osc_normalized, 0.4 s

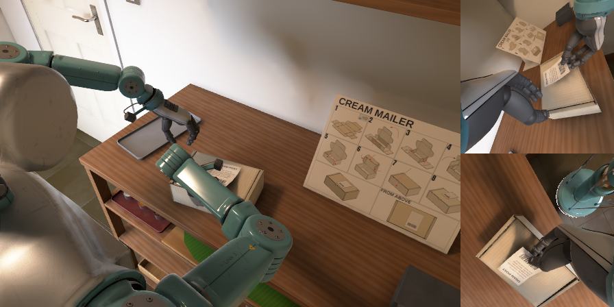R 498 51 109, 86 20 -47, -43 -20 -88, 0, tips 16 39 124, 22 51 125, 4 51 125. L 531 203 170, 2 1 -100, -62 78 -1, 30, tips 15 -24 124, 21 -69 125, 4 -70 125. Base. Camera 6 -424 847, 56 47 -68, 62 -78 -3

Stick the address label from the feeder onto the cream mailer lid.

[-0.007, -0.002, 0.000, 0.000, -0.001, -0.021, 1.00, 0.000, 0.000, 0.000, 0.000, 0.000, 0.000, 0.000, 0.000, 0.000, 0.244, -0.511, -0.163, 0.027, -0.051, -0.474, 0.37, 0.000, 0.000, 0.000, 0.000, 0.000, 0.000, 0.000, 0.000, 0.000, 0.000, 0.000, 0.000]
